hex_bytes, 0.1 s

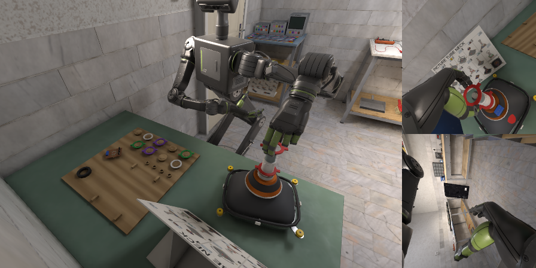R 261 476 863, 80 -34 50, 59 59 -55, 96, tips 15 -12 123, 21 106 124, 4 106 125, -13 107 122, -28 104 102. L 197 360 396, -2 100 -2, 65 2 76, 50, tips 15 -13 124, 24 -79 125, 6 -78 125, -10 -42 58, -22 -41 53. Base. Camera 650, -2 62 78, 100 3 0

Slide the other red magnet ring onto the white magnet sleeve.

80080080080080080000080080080080080080080080080080080080080080080080B7F5884800800800A16800800800800800800800800800800800800800800800800800800
